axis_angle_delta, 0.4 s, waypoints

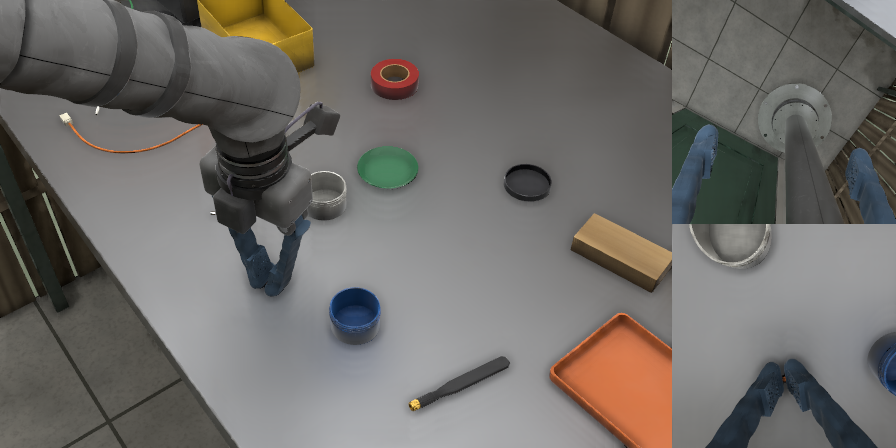R 594 -271 12, 0 0 -100, -40 -92 0, 3. L 340 1 285, 0 0 -100, -39 -92 0, 124. Camera 44 -453 713, 66 13 -74, 16 -99 -3

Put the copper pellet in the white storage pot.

right position: 1.5 -0.8 -0.7; rotation: 0.08 1.00 -0.01 0.2; gripper: 0.4
left position: 0.1 0.0 0.0
